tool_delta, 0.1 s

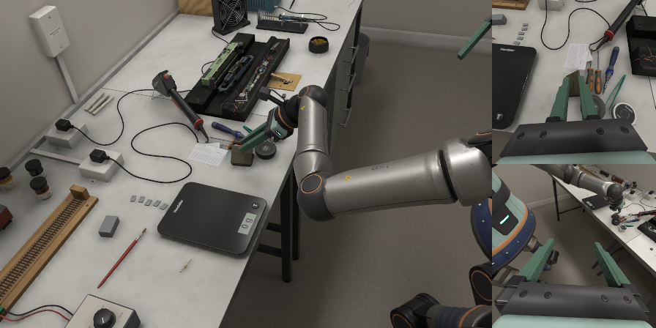R 482 532 862, -70 53 -49, -57 1 82, 80. L -53 732 857, -71 68 18, 18 -7 98, 17. Camera 796, -5 68 73, 100 7 0

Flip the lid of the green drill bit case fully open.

R500500500500500500500 L493512490529499532500
